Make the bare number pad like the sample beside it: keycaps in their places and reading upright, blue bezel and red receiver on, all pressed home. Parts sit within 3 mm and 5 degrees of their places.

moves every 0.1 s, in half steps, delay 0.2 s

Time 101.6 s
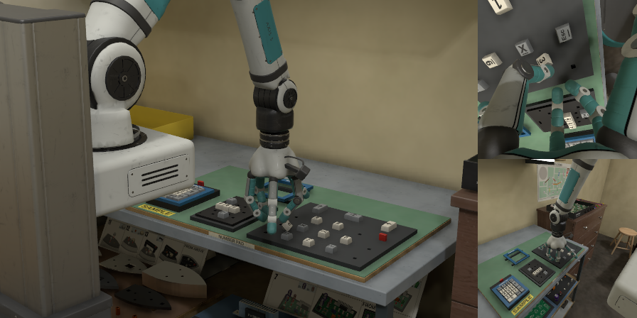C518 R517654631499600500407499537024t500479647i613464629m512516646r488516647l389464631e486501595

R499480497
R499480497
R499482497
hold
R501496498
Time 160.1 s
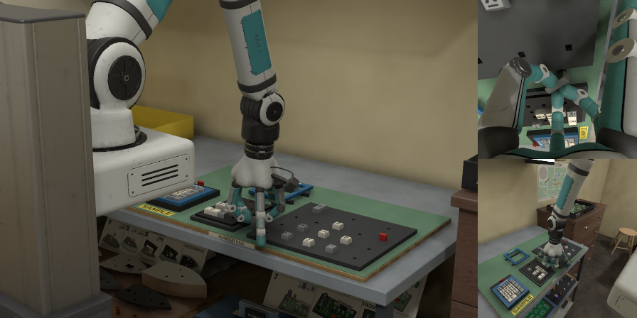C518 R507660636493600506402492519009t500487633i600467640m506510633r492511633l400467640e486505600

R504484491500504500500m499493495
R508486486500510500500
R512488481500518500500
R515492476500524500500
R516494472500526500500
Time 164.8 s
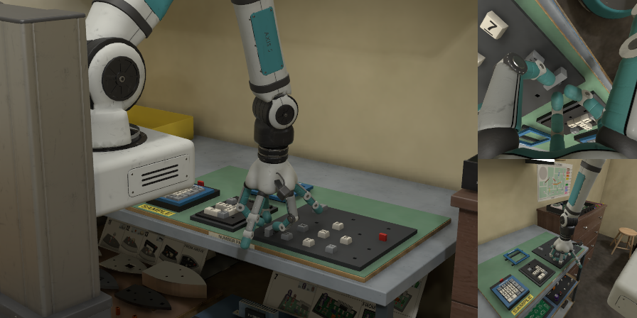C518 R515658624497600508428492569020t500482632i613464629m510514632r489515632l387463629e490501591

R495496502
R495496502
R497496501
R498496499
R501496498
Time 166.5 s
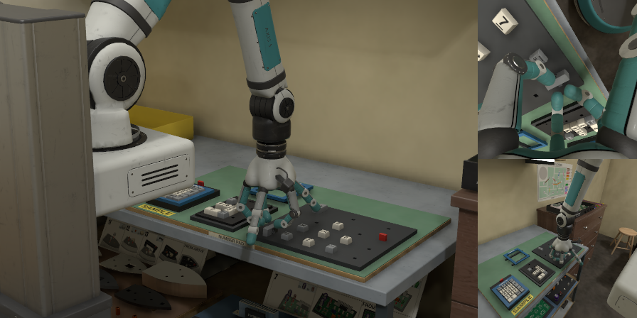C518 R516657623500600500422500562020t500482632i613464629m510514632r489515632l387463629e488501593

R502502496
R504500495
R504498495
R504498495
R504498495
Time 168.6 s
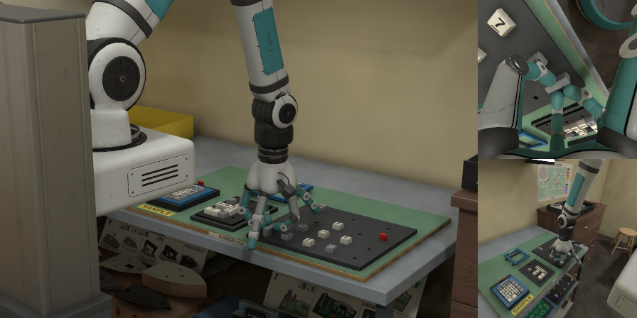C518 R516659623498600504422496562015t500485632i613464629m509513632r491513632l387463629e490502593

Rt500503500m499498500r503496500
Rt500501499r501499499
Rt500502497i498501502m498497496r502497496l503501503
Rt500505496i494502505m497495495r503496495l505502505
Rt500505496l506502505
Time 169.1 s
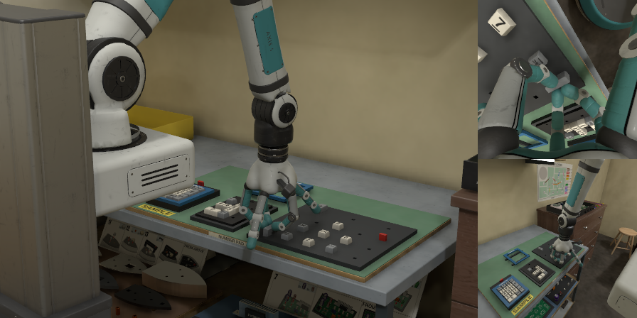C518 R516659623498600504422496562009t500488633i613464629m507511634r493511634l387463629e489502593

Ri494502505l506502505
Ri494502505l506502505
Ri494502505r502495496l506502505
Ri494502504l506502504
Ri494502504l506502504
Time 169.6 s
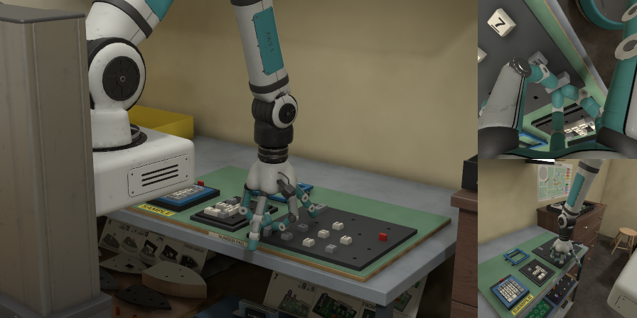C518 R516659623498600504422496562009t500488632i605466636m507511633r493511633l395466636e490502593

Ri493502504l507502504
R501498498i493502504l507502504
R502496496500498500500i493502504l507502504
R504496495i494502503l506502503
R506498496500498500500
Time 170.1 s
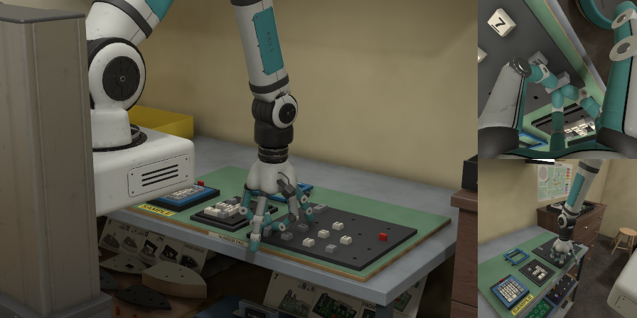C518 R516659623498600504422496562009t500487632i595469642m507511633r493511633l405469642e490502593

R504500495
R502500496t500504497m498496497r501496497
R501500498t500501499i501500500m499499499r500499499
Rt500499500m500501500r500501500l499500500
Rm501501500
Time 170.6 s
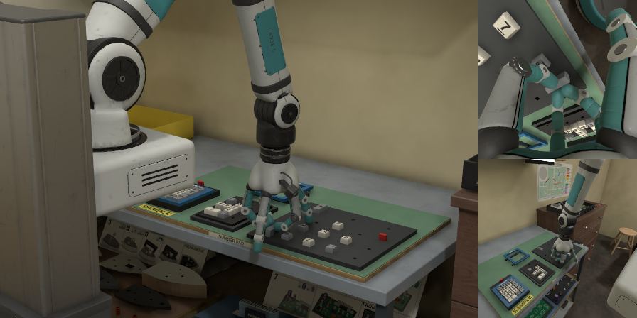C518 R517659622498600503421496561009t500487632i590471645m507511633r493511633l410471644e490502592

Rt500498500m501501500r499501500
Rt500497500i505498497m502502500r498502500l495498497
Rt500496500i512496493m503503500r497503500l488496492
Ri513496492m502503500l487496492
Ri512496492l486495490
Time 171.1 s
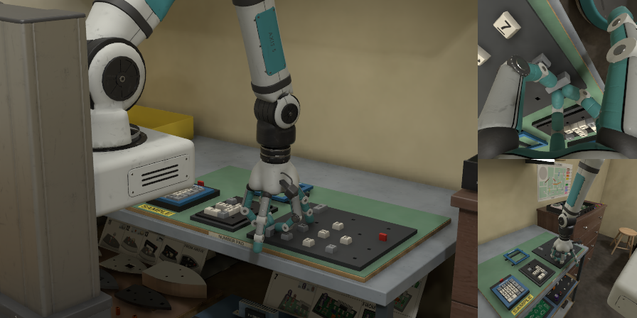C518 R517659623498600503421496561014t500485632i593470643m509512633r492512633l407470643e490502592

Rt500499500i508497494l490497492
Ri507497494l492497493
Ri505498495
hold
Ri504499496
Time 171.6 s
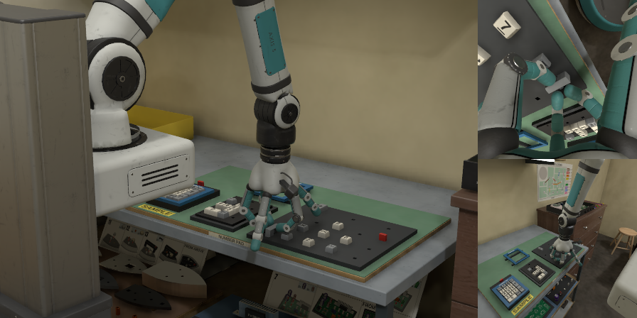C518 R517659623498600503421496561019t500482632i609464633m510515633r490514633l389464631e490502592

Ri502499498
hold
Ri503499498
Ri504499496
R499494497499500497500
R498490499497500497500
R497490501496500498500
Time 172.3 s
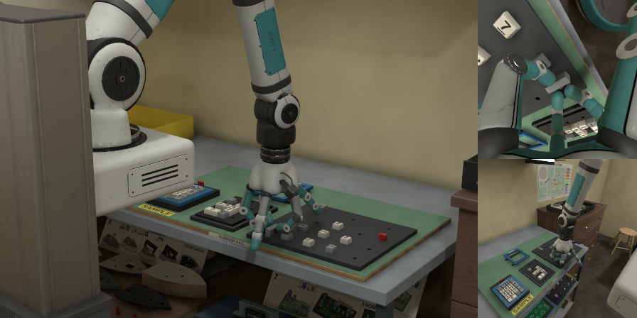C518 R517659623498600503421496561019t500482632i611464631m510515633r490514633l388463630e490502592

R495490502496500498500
R485492509496500498500
R478496512
R483500510
R489502506
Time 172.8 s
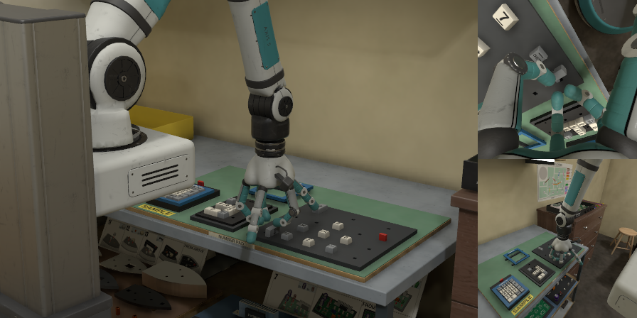C518 R515657624500600500421500561019t500482632i613463629m510515633r490514633l388463630e487501593

R496504500
R498506499
R497502501
R494500504
R492500503t500499501
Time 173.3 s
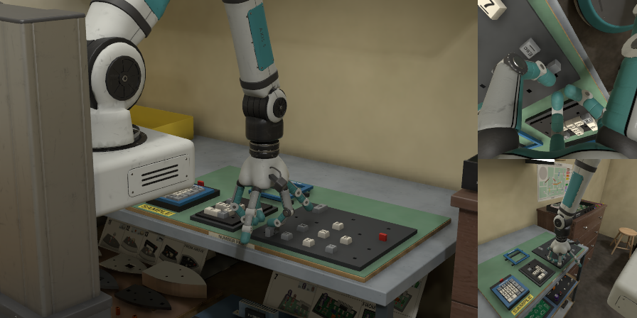C518 R512658626500600500421500561019t500483632i613463629m510515633r490514633l388463630e486501595

R490500504
R490500504
R492498503t500499501
R495498502
hold
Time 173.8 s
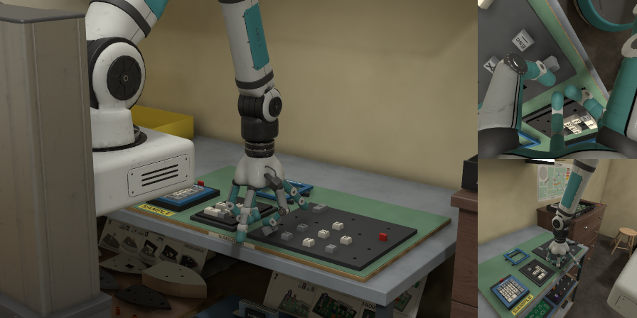C518 R510658628500600500421500561019t500482632i613463629m510515633r490514633l388463630e485502596

R499496497
R501490498
R501484498
R499482497
hold
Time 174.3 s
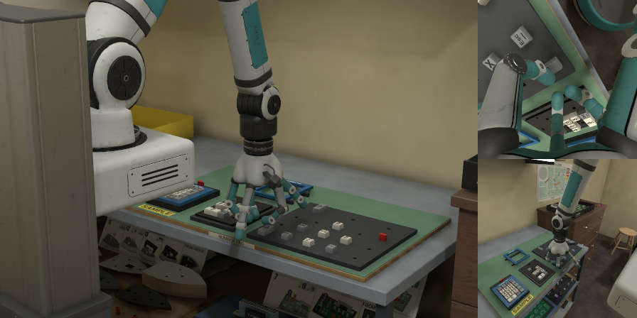C518 R510657628500600500421500561020t500482633i613463629m510515633r490514633l388463630e484501596

hold
R501498498
hold
R502498496
R505494493
R508488492
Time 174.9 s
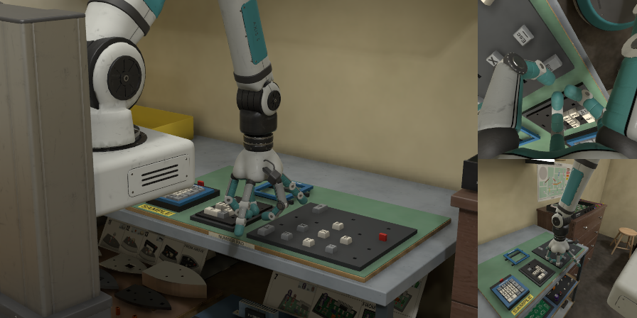C518 R510655628500600500421500561020t500482633i613463629m510515633r490514633l388463630e483499595

R511482489
R514482488500502500500
R514490488
R510496491
R505498493
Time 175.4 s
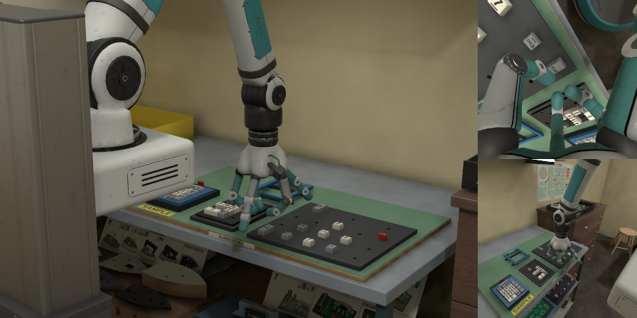C518 R512652626500600500421500562020t500482633i613463629m510515633r490514633l388463630e483498592

hold
hold
hold
R501508498
R501520498502502501500
R501526498
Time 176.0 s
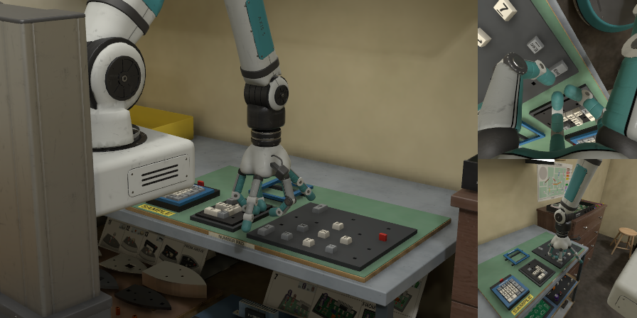C518 R513652625500600500421500562020t500482633i613463629m510515633r490514633l388463630e484497592

R499526497
R499522497
R499518497
R501512498
R501506498
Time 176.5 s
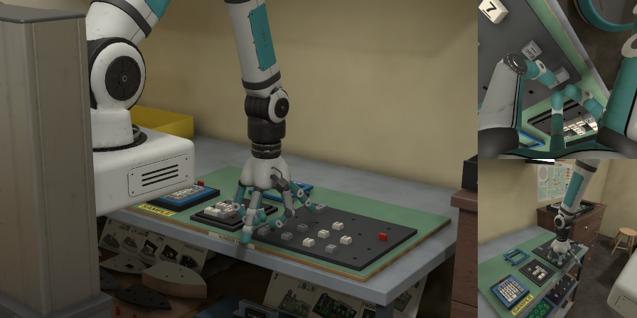C518 R513658625500600500422499562020t500482633i613463629m510515633r490514633l388463630e487502595

hold
hold
Rt500502500m499498500r501498500
Rt500505500m497495500r503496500
Rt500505500r503496500
Rt500505500m497495500r503496500
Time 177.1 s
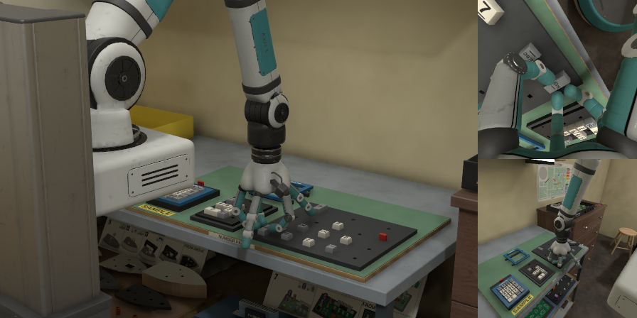C518 R513660625500600500422499562019t500482633i613463629m510515633r490514633l388463630e488503596

Rt500502498i499500501m499498498r501498498
Rt500504496i496501504m498496496r502496496l504501503
Rt500506494i494502505m497495494r503495494l506502505
Ri494502505l506502505
Ri494502505r502495496l506502505
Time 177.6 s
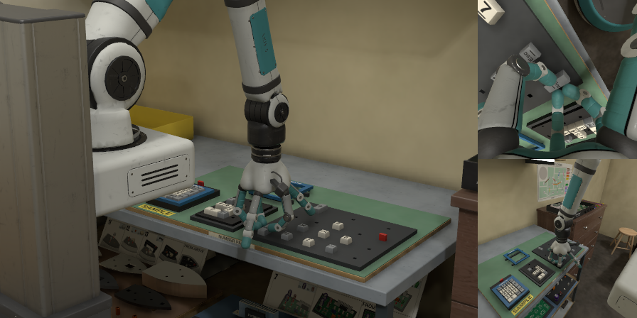C518 R513660625500600500422500562015t500484634i612463630m509513634r491513634l389464630e488503596

Ri494502505m499495496l506502505
Ri494502505l506502504
Ri494502504m499495497r500495497l506502504
Ri494502504l506502504
R501494498i495502503m500495497l506502504
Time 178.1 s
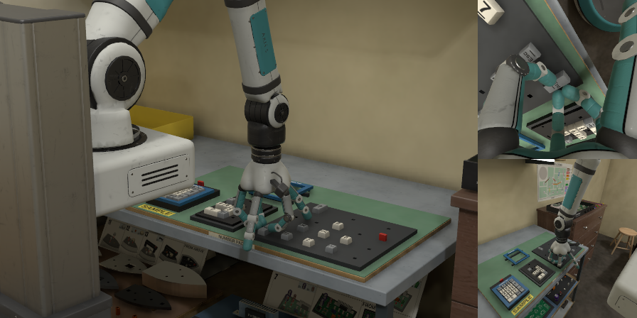C518 R513660625500600500422500562014t500484633i603466638m508513633r492513632l398466638e488503596

R501490498i494502503l507502504
R499488497i495502503l506502504
R499486497i495502502m500494497l505502503
R499482497i495502502r499494498
R498476499500510500500
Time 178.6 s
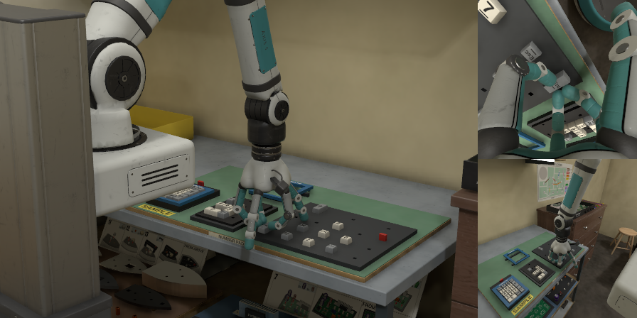C518 R513659625500600500422500562014t500484633i594469643m508513633r492513632l407469643e487502595

R497470503500524500500
R491472505500544500500
R488480508500562500500
R486490514500578500500
R484496517500590500500m501494498r498494498
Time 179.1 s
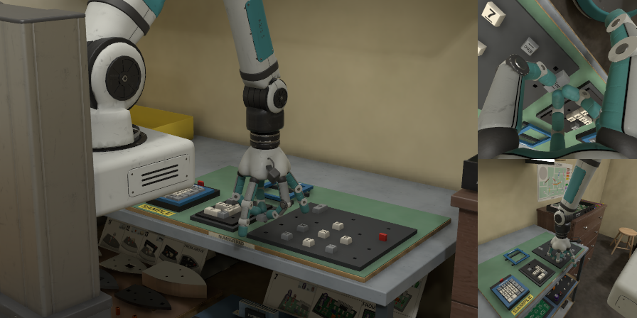C518 R512652626500600500435500576014t500484633i589471645m508512633r492512632l409471645e483498592

R484498517499596502500
R483498515501598503500
R483498515502596501500
R483498515500594500500
R482498516500596500500
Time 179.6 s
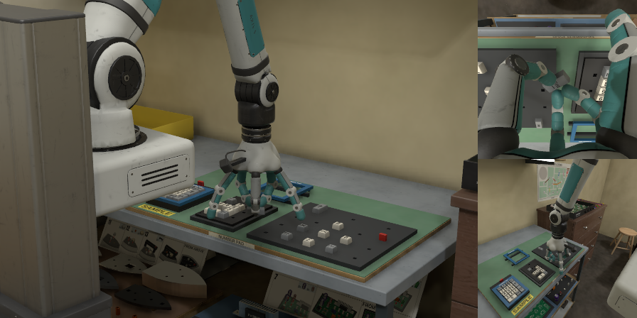C518 R508651631500600500513500599014t500483634i589471645m508512633r492512633l409471645e480498594

R482498516502598501500t500507494m502495497
R484498517502598501500
R485498515502598501500
R483498515500598500500
R482498516499596502500
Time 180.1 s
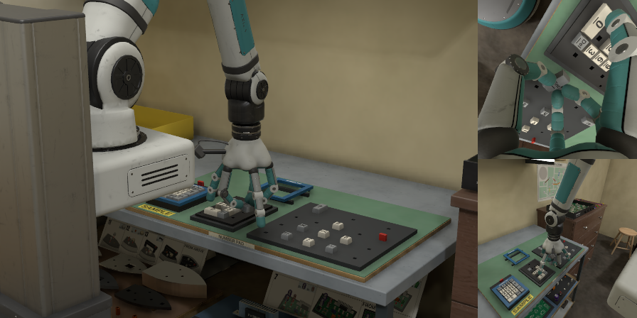C518 R503651636500600500587500549014t500483633i589471645m508512633r492512633l409471645e478498597

R482500516502594501500
R486502514502586501500
R487504510502574501500m503495498r498495497
R491508507500554500500
R494508504500532500500
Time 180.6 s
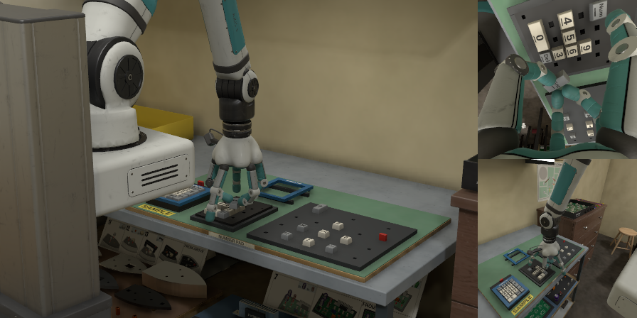C518 R499652641500600500593500463014t500483633i589471645m508512633r492512633l409471645e475499600

R497508501500516500500
R499506497
hold
hold
R501498498
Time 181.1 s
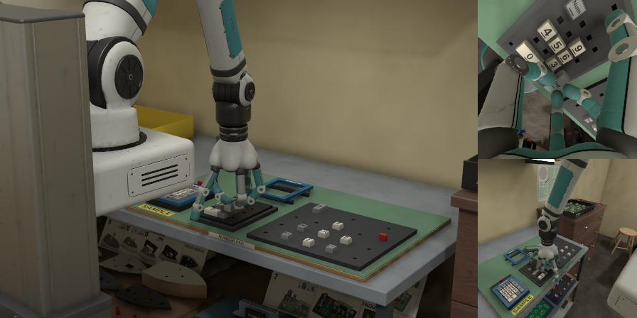C518 R497654643500600500578500438015t500483633i589471645m509512633r491512632l409471645e475500602

hold
Rt500509493m501494498r499494498
R500502496500502500500t500510492m500493497r500493497
R500506496t500511491m499493496
R502508496r500492496
R501508498
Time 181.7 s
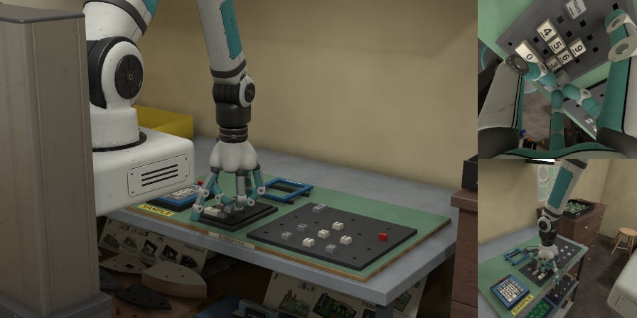C518 R497655642500600500578500438015t500483633i589471645m509512633r491512633l409471645e475501602

R501506498
R499504497
R499504497
R499506497
R499508497
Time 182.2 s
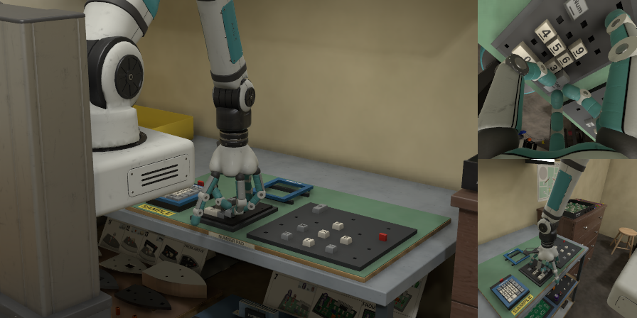C518 R497657642500600500578500438015t500484633i589471645m509512633r491512633l409471645e476502603

R499512497
R499512497t500509494m500491495
R499510497t500507497m499489494r501489494
Rt500504500r501488493
hold
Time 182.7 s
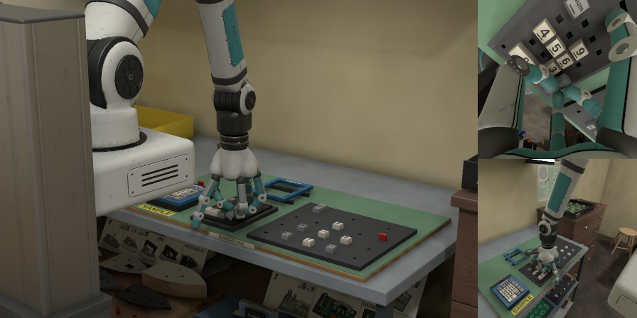C518 R498658642500600500578500438015t500488628i590471644m509515635r491515634l409471645e477503604

hold
R499502497t500502500m499494496r501493496
R499498497t500501500m500499500r500499500
R501498498t500499500m500501500r500501500
R501496498m501501500r499501500
R499492497
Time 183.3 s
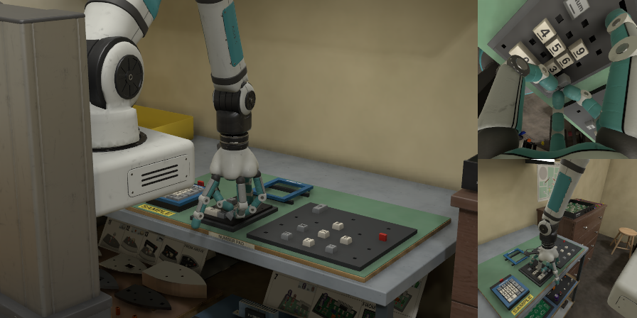C518 R498658642500600500578500438016t500487628i590471644m509515635r491515635l409471645e476503604

R499488497m501501500r499501500
R499486497t500499501i510497495m501501499r499501499l491497495
R500488496498500499500t500498503i516495491m501500499r499500499l487496492
R503492493496500494500t500497503i514495492m501499498r499499498l487496492
R508496490493500491500t500497503i512496491l489496492
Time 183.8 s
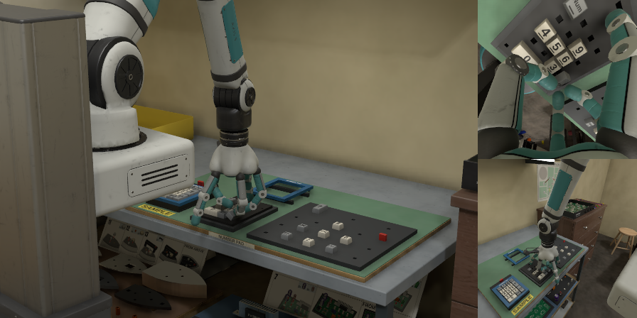C518 R497656642500600500578500438018t500486629i591471644m510516635r490516634l408470644e476502603

R511498489491500490500i509497492m500499499r500499499l490497492
R512500492491500490500i508498494
R507502494495500491500i505498496l494498495
R502506496t500499500i503499498
R499510497
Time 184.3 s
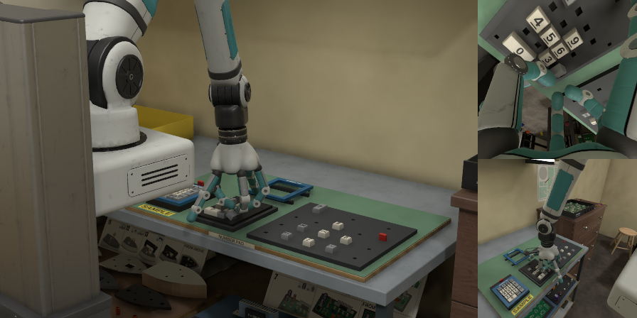C518 R500655640508599493578490438020t500483632i610464631m511515633r489515633l391465632e474502604

R499512497
R499512497
R499516497
R499518497r500501503
R500516496m500503504r500503505
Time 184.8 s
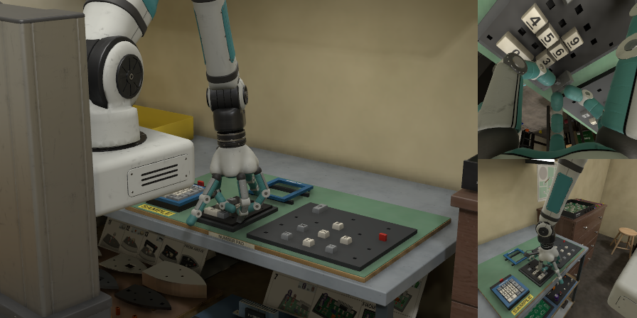C518 R500657640510599493577488438019t500482632i613463629m511513630r489513630l389464631e474503605

R500516496m500505506r501505507
Rm500506507r500506508
Rm500507507r500507508
Rm500508508r500508509
Rr500509509
R500520496m500509509r500509510
R500524494m500510509r500510510
Rr500511510
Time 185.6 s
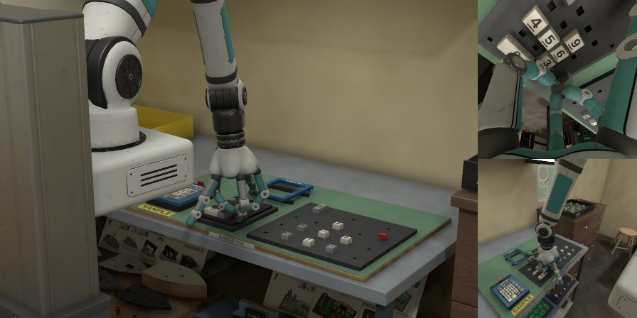C518 R500658640510599493577488438017t500482632i613463629m511512630r489512629l389464631e474504606

R500528494m500511509r500512511
Rm500512510
Rr500513512
Rm500513510r500514512
Rm500514511r500515513
R502528494m500514511
R502522494m500515511r499516513
R502516494m500515511r499517513
R502512496m501515510
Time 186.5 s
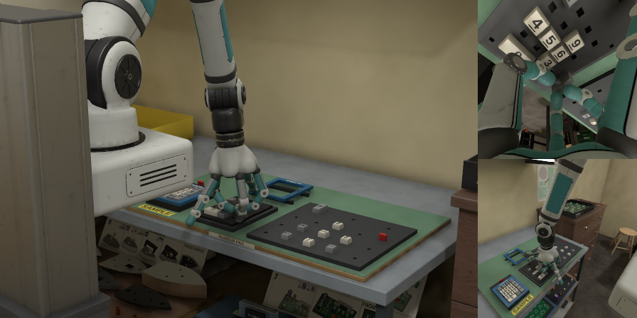C518 R500657640510599493577487438018t500482632i613463629m511513631r489512631l389464631e474503606

R502510496
R500502500m500501500r501505502
R498488499m499496497r500490493
R499486497m499491494r500487491
R500486496501500503500m500490493r499488492
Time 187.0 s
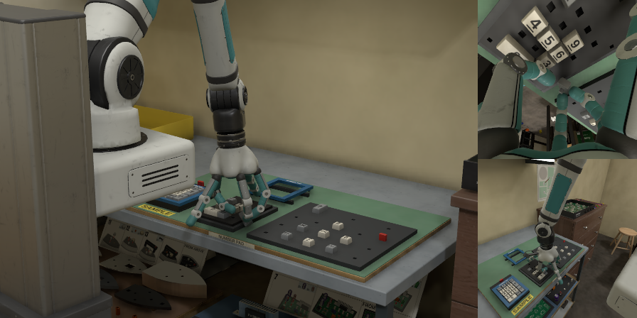C518 R500657640510599492577488438035t500482632i613463629m511527641r490528642l389464631e474503606

R502484496504502506500m500491494l498499498
R502482496509500510500
R502484496510500513500
R502488496509500510500
R501492498506500507500
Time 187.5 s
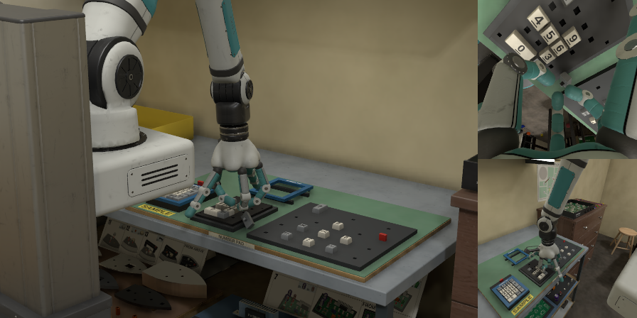C518 R500653640504600497578495438020t500482632i613463629m511515633r490515633l387463629e474500602

hold
hold
hold
R502500496500492500500t500496501m502503500r498503500
R502500496500480500500m503504500r497504500
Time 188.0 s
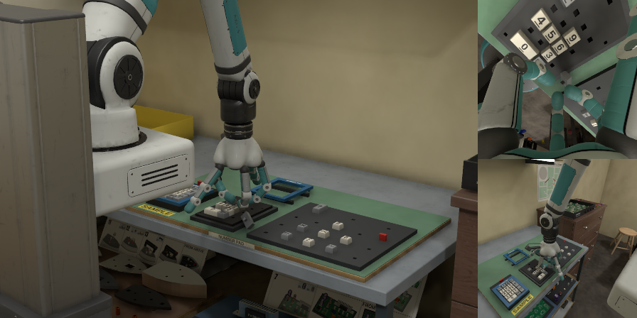C518 R500652640500600500578500437020t500482632i613463629m510515633r490515633l387463629e476499600

R502498496500466500500t500496500
R502498496500450500500
R504498495500434500500
R504500495500420500500
R504500495502408501500
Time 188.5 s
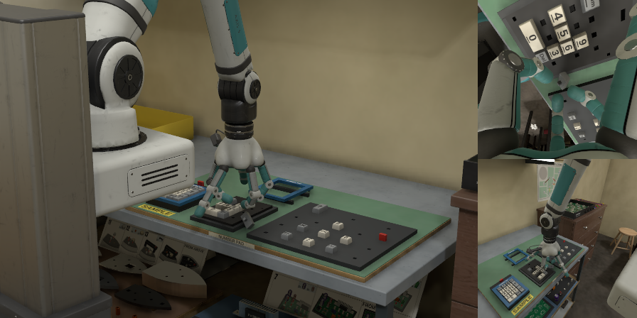C518 R500652640500600500594500465029t500477633i613463629m513518633r487519633l387463629e476499600

R504498495502402501500
R504498495500400500500
R504498495501398498500
R505498493501398498500
R503498493500398500500
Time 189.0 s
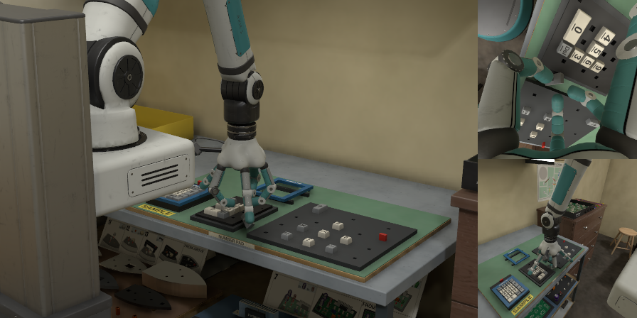C518 R501652639500600500586500552030t500477632i613463629m513519633r487519633l387463629e477499599

R502500494500398500500
R504500495500398500500
R505498493500398500500
R505498493501398498500
R504498495501398498500
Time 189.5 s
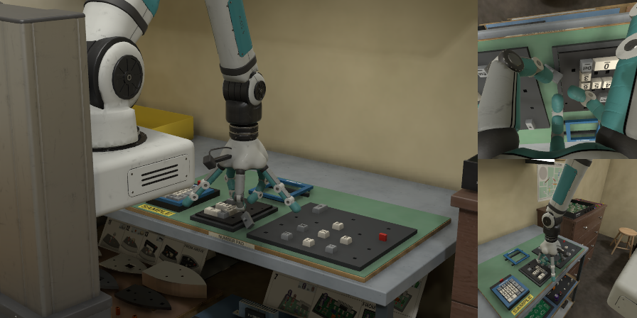C518 R502652638499600500505500600030t500477632i613463629m513519633r487519633l387463629e477499599

R504498495498398499500
R505498493500398500500
R505498493500398500500
R504498495501402498500
R503500497501408498500
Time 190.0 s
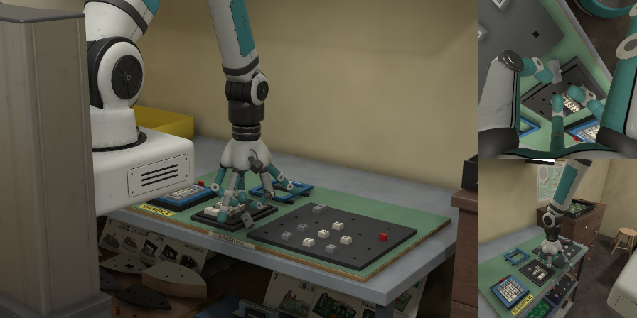C518 R504652637500600500420500560030t500477632i613463629m513519633r487519633l387463629e478499598

R502500494500420500500
R502498494500434500500
R502498496500452500500
R502498496500468500500
R502498496500482500500
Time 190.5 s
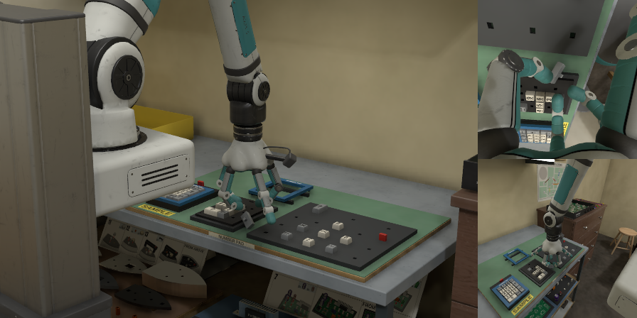C518 R505652637500600500401500489030t500477632i613463629m513519633r487519633l387463629e479499598

hold
hold
R499504502499500508500
R498508506500500515500
R497512507499500519500
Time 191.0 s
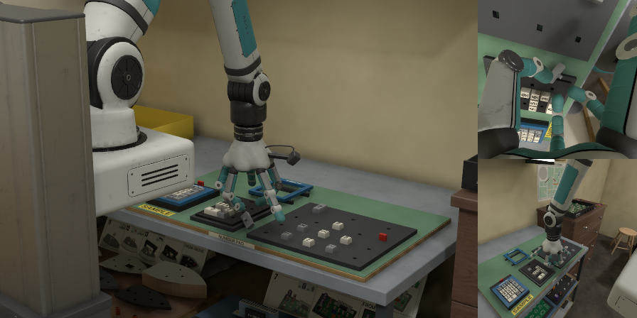C518 R505652637499600500403499477030t500477632i613463629m513519633r487519633l387463629e479499598

R495516507499500519500
R497520503499500513500
R501520498
R499516497
R499508497
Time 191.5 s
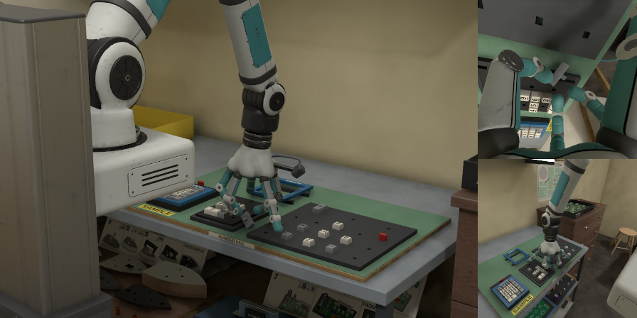C518 R503657639485599498404485477030t500477632i613463629m513519633r487519633l387463629e484505601

R497504497
R496500494
R494498493
R493498495
R494498498
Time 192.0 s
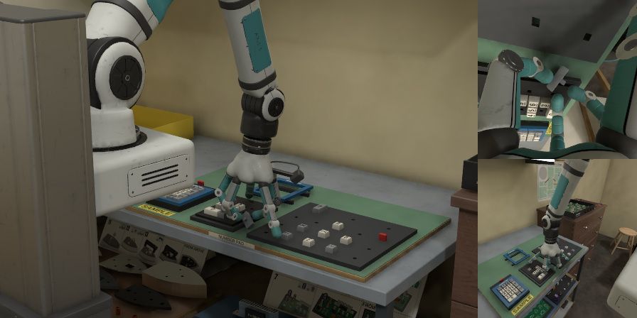C518 R503659638485599498404485477030t500477632i613463629m513519633r487519633l387463629e485506602

R497498497
hold
R499498497
R499498497
hold
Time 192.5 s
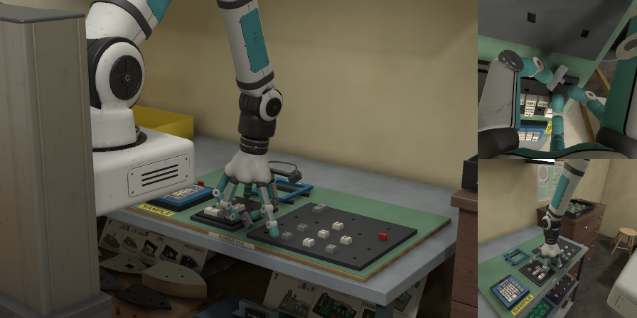C518 R502659638485599498404485477030t500477632i613463629m513519633r487519633l387463629e484506602

hold
R504498495502500496500
R507498494503500493500t500502500m499498500r501498500
R508500490505500489500m499499499r501498499l501500501
R509500489505502489500t500503498i498501502m498497498r502497498l502501502
